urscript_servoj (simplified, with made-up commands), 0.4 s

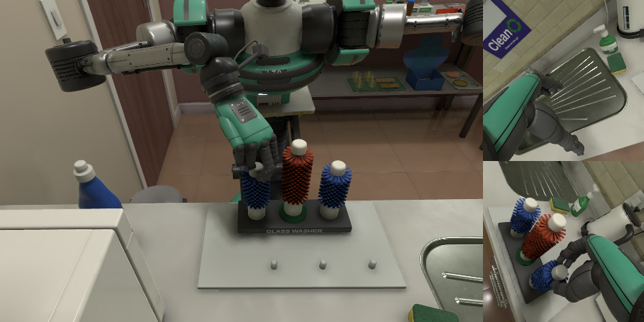R joints 102 53 -78 121 -101 71 -145, 470 -81 161, 0 0 -100, 82 57 0, 30, tips 15 24 125, 24 69 126, 6 69 125, -10 42 60, -22 40 54. L joints 110 67 -61 94 81 -96 25, 518 354 322, 0 0 -100, -100 0 0, 96, tips 15 12 123, 21 -106 124, 4 -106 125, -13 -107 122, -28 -104 102. Torso joints 229. Camera 909 -119 546, -76 2 -64, 6 100 -4
right: servoj([1.7744, 0.9334, -1.3545, 2.1041, -1.7628, 1.2445, -2.5289])
right: rq_move(175)
right: set_thumb([0.015, 0.024, 0.125])
right: set_index([0.024, 0.069, 0.126])
right: set_middle([0.006, 0.069, 0.125])
right: set_ring([-0.010, 0.042, 0.060])
right: set_little([-0.022, 0.040, 0.054])
left: servoj([1.9150, 1.1633, -1.0640, 1.6479, 1.4061, -1.6765, 0.4324])
left: rq_move(0)
left: set_thumb([0.015, 0.012, 0.123])
left: set_index([0.021, -0.106, 0.124])
left: set_middle([0.004, -0.106, 0.125])
left: set_ring([-0.013, -0.107, 0.122])
left: set_little([-0.028, -0.104, 0.102])
set_torso([0.229])

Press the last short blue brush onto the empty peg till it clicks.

right: servoj([1.7793, 0.9299, -1.3506, 2.0986, -1.7555, 1.2504, -2.5316])
right: rq_move(168)
right: set_thumb([0.015, 0.024, 0.124])
right: set_index([0.024, 0.071, 0.126])
right: set_middle([0.006, 0.071, 0.125])
right: set_ring([-0.010, 0.042, 0.063])
right: set_little([-0.021, 0.038, 0.057])
